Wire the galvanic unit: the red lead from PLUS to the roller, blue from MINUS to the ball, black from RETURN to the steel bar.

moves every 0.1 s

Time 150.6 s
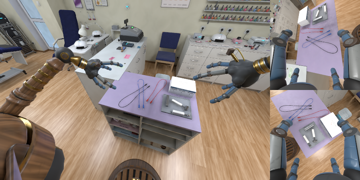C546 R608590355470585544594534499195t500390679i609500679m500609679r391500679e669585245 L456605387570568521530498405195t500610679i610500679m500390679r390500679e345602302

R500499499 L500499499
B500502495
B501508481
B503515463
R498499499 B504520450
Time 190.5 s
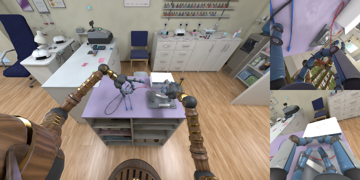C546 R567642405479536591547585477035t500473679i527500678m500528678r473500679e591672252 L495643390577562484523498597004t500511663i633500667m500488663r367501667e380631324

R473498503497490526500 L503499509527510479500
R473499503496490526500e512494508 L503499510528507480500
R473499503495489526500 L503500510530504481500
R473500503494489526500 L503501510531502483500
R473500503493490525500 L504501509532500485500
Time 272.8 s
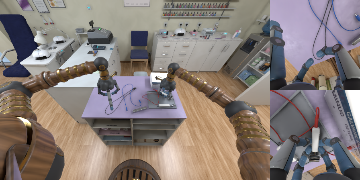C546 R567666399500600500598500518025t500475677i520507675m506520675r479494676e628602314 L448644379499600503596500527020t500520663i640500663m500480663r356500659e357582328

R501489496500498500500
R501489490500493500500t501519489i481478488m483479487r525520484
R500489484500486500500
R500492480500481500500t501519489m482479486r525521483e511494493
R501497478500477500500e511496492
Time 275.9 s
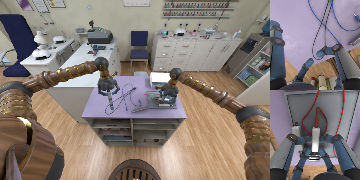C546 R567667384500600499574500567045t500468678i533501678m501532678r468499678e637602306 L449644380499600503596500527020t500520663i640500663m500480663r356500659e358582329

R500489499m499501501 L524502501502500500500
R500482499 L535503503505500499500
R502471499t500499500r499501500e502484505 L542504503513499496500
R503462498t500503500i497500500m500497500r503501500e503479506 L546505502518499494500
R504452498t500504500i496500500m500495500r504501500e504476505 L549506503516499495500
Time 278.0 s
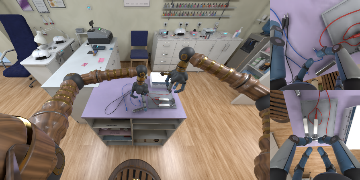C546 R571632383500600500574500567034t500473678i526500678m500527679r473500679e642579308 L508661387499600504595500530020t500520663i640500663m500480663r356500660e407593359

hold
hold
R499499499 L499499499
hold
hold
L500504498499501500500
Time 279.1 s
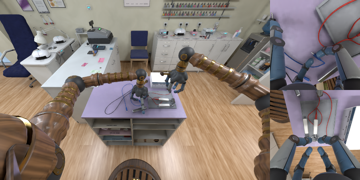C546 R571632383500600500574500567034t500473678i526500678m500527679r473500679e642579308 L508671386500600500598500519020t500520663i640500663m500480663r356500660e408597358

L499510499
L499506499
hold
hold
Lt500499500m500501500r498500498
Lt500495500m500505500
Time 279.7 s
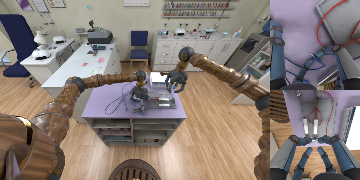C546 R571632383500600500574500567034t500473678i526500678m500527679r473500679e642579308 L508674386500600500598500519019t500519663i640500663m500480663r356500660e408598357

hold
Lt500495500m500505500
Lt500495500m500505500
Lt500495500m500505500
Lt500500499m500501499
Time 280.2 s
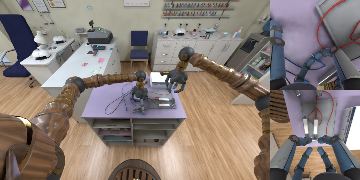C546 R571632383500600500574500567034t500473678i526500678m500527679r473500679e642579308 L508674386500600500598500519006t500512664i640500663m500486664r357500660e408598357

Lt500496497i504500496m500507495r499500499
Lt500492494i501500500m500512491r502500502
Lt500490494i496500503m500515490r506500505
Li494500505m500514490r508500506
Li492500506r509500507
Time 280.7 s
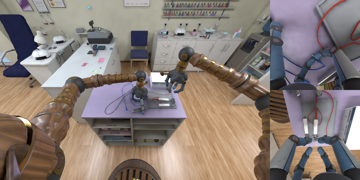C546 R571632383500600500574500567034t500473678i526500678m500527679r473500679e642579308 L508674386500600500598500519004t500511663i638500665m500488663r362500665e408598357

Li492500506r507500505
Li492500505r508500505
Lr506500504
Li494500504r507500505
Li492500505r508500505
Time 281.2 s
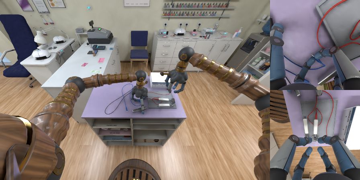C546 R571632383500600500574500567034t500473678i526500678m500527679r473500679e642579308 L508673387500600500598500519003t500511663i633500668m500488663r367500668e408598357

Lr507500504
Li492500505r504500503
Li492500505r507500505
R498500501
R497500502501498501500 L499500498i492500505r503500502
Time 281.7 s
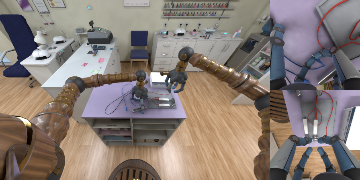C546 R571633384500600500574500567034t500473678i526500678m500527679r473500679e641579308 L508673387500600500598500519003t500511663i631500669m500488663r369500669e408598358

R495501503502494502500 L499496499
R494501505503489503500 L499491499
R493502506505482505500 L501482500i494500503
R493502505507476506500 L503472503
R494501504510471507500e507511489 L506469507501502493500i497500502
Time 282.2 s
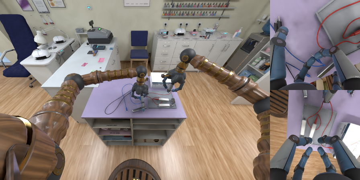C546 R567634387490599507548498588034t500473678i526500678m500527679r473500679e642583306 L509663388502600500598498519003t500511663i622500674m500488663r373500672e408594359

R494501504513468507500e510513485 L509472512503504482500i496500502e478510489
R494502504515468505500e510518483 L509478515504506474500e467526479
R493502504516468504500e509520482 L508484516503507470500i499500500e464537472
R494502504518468503500e508519482 L507487516503507468500i499500500e469546467
R495503504519469502500e508521480 L508489517503507467500
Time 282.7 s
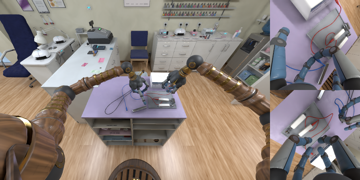C546 R564635390474594523494475597035t500473678i526500678m500527679r473500679e648592296 L516653396545589503589455507003t500511663i619500676m500488663r373500672e392607347

R495502504520470500500e507519481 L510490517502507467500i497500501
R495502503522471498500 L510492517501507467500
R496503503523473497500 L510494518500507467500
R495503503524474496500 L511495519499507467500
R494503503525474494500e504519479 L512495519498506467500
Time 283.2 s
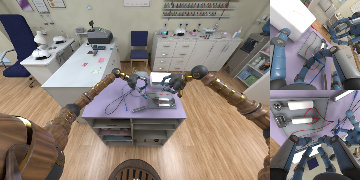C546 R560637394459580544442440555035t500473678i526500678m500527679r473500679e652603284 L524647407591542491541409497003t500511663i616500677m500488663r373500672e394633332

R495503504526476492500e504516480 L513496518497506467500
R495502504527478491500e503517479 L514496518497506471500
R495502503528479490500e502517479 L515495517497504477500
R494503503529480488500 L512495513498502485500
R494503503529482486500 L508496508499500493500
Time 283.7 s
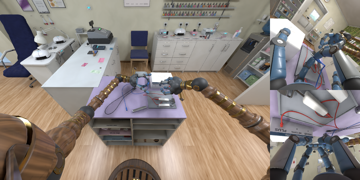C546 R557638397452563561420440498035t500473678i526500678m500527679r473500679e653611272 L530643415598502482502400500003t500511663i616500677m500488663r373500672e415642334

R493503502529484485500 L503497504
R494503503530486484500
R493503503530488483500
R494503503529490482500
R494504504529492481500 L500499499
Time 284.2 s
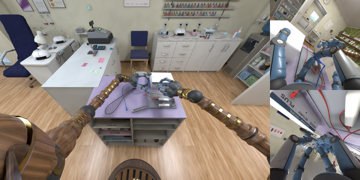C546 R554639401451538578414490450035t500473678i527500678m500527679r473500679e653619264 L532642417598500483500400500003t500511663i616500677m500488663r373500672e416641335

R494504504530494480500
R493504503529496479500
R493504503529498478500
R493503504527500479500
R492504505524502481500
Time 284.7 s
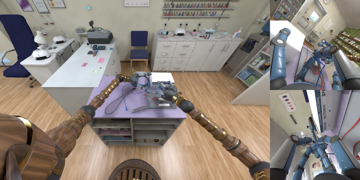C546 R551640404456511589426551457035t500473678i526500678m500527679r473500679e642638256 L532642417598500483500400500003t500511663i616500677m500488663r373500672e416641335

R492504506520503484500
R492503506515503488500
R494503505509502492500
R495502503504501496500
R497500501
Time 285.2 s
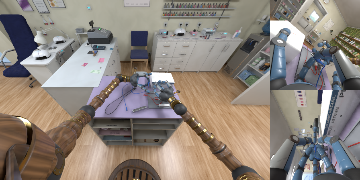C546 R548642407460501591436571471035t500473678i526500678m500527679r473500679e629651253 L532642417598500483500400500003t500511663i616500677m500488663r373500672e416641335

R499499500
hold
hold
R494499499500502500500
R487499499500504500500
R478500500499508501500e465524504
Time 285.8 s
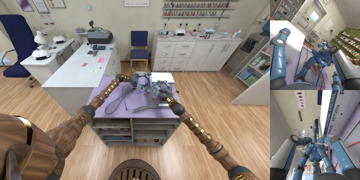C546 R545642407462501593435571473035t500473678i526500678m500527679r473500679e625654253 L532642417598500483500400500003t500511663i616500677m500488663r373500672e416641335

R472500502499511501500e452530505
R472499503499508500500e456524508
R476499503499504500500e470514509
R483500503e481508509
R487500502e487505507
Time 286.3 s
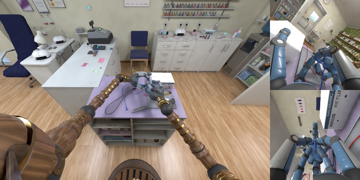C546 R533642409473503596431570479035t500473678i526500678m500527679r473500679e607665257 L532642417598500483500400500003t500511663i616500677m500488663r373500672e417641335

R492499501e492502505
R495499500e496501504
Re498500503
hold
hold
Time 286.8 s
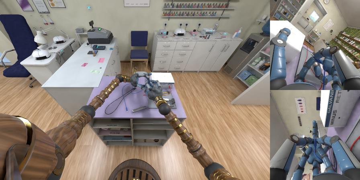C546 R530642410473502596431570479035t500473678i527500678m500527679r473500679e605665258 L532643417598500483500400500003t500511663i616500677m500488663r373500672e417641335

Rt500502500i498500500m500497500r502500500
Rt500504500i496500500m500495500r505500500
Rm500495500
Rt500504500i496500500m500495500r505500500
Rt500504500i496500500m500495500r505500500
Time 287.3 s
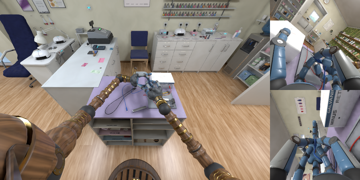C546 R530642410473502596431570479026t500477678i523500679m500522679r477500679e605665258 L532643417598500483500400500003t500511663i616500677m500488663r373500672e417641335

Rt500504500i496500500m500495500r505500500
Rt500504500i495500500m500494500r505500500
Rt500504501i495500500m500494500r505500500
Rt500504501i494500500m500494500r505500500
Rt500505500i494500499m500493499r506500499
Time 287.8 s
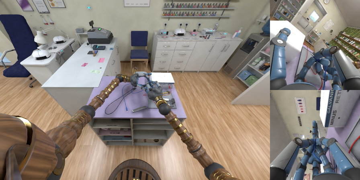C546 R530642410473503596431570479012t500483679i519500680m500515680r484500679e605665258 L532642417599500483500400500003t500511663i616500677m500488663r373500672e416641335

Rt500506500i492500499m500499499r503500500
Rt500507499i492500498r500500499
Rt500507498i496500499r500500499
Rt500508498i500500499
Rt500508498i500499499 L501499498
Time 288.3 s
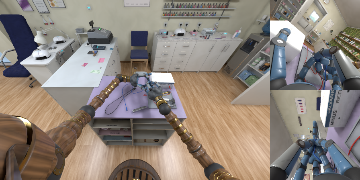C546 R530642410473502596431570479010t500487681i513501680m500516680r485500679e605666258 L532643417598500483500400500003t500510663i616500677m500488663r373500672e417641335

hold
Rt500507496i491499497m500491496r507500497
Rt500511493i486499493m500484492r513500494
Rt500514491i482499490m500480489r516500491
hold
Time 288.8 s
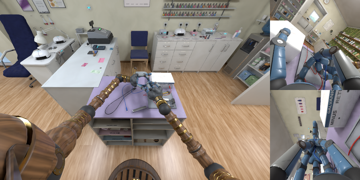C546 R530642410473502596431570479006t500490680i512500679m500515680r487500679e605666258 L532643417598500483500400500003t500510662i616500677m500488663r373500672e417641335

hold
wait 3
Lt500496497m500507495r499500499
R500499499 L500498498500501500500t500499500m500501500r499500500
Lt500501500m500499500r499500500
L501499498t500502500m500499500
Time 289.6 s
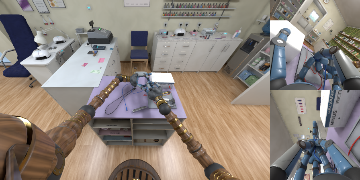C546 R531642410473502596431570479005t500490680i511500679m500515680r487500678e605665258 L531642417598500482500400500005t500511663i616500677m500486664r373500673e417641335

Rt500512494i485500492m500483491r513500493 Lt500503499m500498499
Rt500513493i484500491m500482490r515500492 Lt500503500m500497500
L499499499t500510500i512500494m500491499r492500494
Rr515500491 L496499500t500513501i517500491m500491500r493500495
Rt500511494i486500492m500484491r513500493 L490498502t500512501i517500490m500494500r487500490
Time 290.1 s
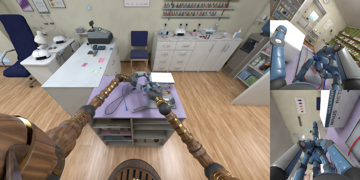C546 R530642410473502596431570479005t500490680i511500679m500515680r487500679e605665258 L530643417598500482500400500026t500523662i629500671m500478663r371500671e416641335

Rt500509494i488500493m500486492r511500494 L483498503t500504501i516500489
L473499501500499501500t500498500i514500489
L463499497500499503500t500497500i511500491m500503500r487500489
R502500497500500499500m500486493 L459498487501498509500t500499500m500501500
R505502494500499496500 L461496478502497515500t500498499i501500499m500505498r491500492
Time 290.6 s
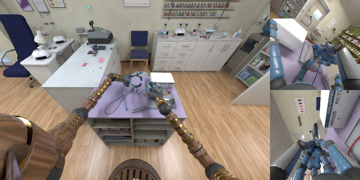C546 R531642410473503596432570479005t500490679i512500679m500515680r487500679e606665257 L515643416599507485507400500025t500523663i645500658m500478663r361500664e405642330

R508503492498498488500e526485507 L466496473503497518500t500498500i501500499m500502500r493500494
R510503491495497481500e539474516 L471497471503498518500t500498499m500503498
R510503492494496477500e542468522 L478498469501498509500t500499501m500500501
R509503493494495475500t500510495i487500493m500485492e537467523 L483500466500497497500t500499499m500502499r498500498
R508503492494495473500t500509495i488500493m500486492e538460529 L491501465500498490500t500496497i496500504m500506496r502500502e501531457
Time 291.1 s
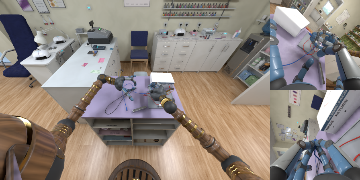C546 R536645406471522593467589468005t500491679i511500679m500515680r487500679e624653264 L499642398597523493523403498020t500521662i645500658m500482662r355500659e388647313

R508503491494495471500e540451535 L504500465499498485500t500499500i501500500m500499500r499500499e506529460
R509504492494495470500t500510495i487500493m500485492e536446539 L515501467498498483500m500497502e510526463
R510504493495495469500t500511494i486500492m500483491r513500493e529442541 L522501473499499486500e517523472
R510505493495494467500t500512494i484500491m500482490r514500492e522441542 L524500479499499491500e519517482
R510506493496494466500t500512493m500481489r515500491 L518500486e513510491
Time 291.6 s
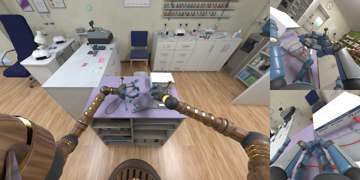C546 R541649402481543588520590460005t500491679i511500679m500515680r487500679e641624284 L507642385600501497501400500020t500520662i646500658m500480663r356500659e395661294

R509506493497495466500 L508499493500500499500
R509508495497495466500 L503499496
R510511499498495468500
R510516510499497480500
R509518518499499492500
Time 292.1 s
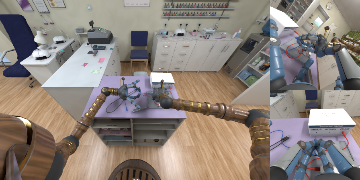C546 R547655402501551586568563462005t500491679i510500679m500515680r487500679e641602301 L510642383600500497500400500020t500520662i646500658m500480663r356500659e397662292

R506513516499500497500t500510494i487500492m500483491r513500493
R502506509t500511494i485500492m500482490r514500492
Rt500510494i487500492m500483491r513500493
Rt500509495i489500494m500485492r511500494
R500499499
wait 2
